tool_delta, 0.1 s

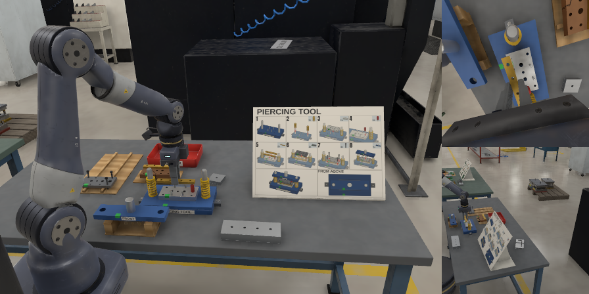R -163 543 918, 0 100 0, 12 0 99, 15. Base. Camera 650, -2 43 90, 100 4 0

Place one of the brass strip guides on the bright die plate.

R501500524500500500485 B500500500
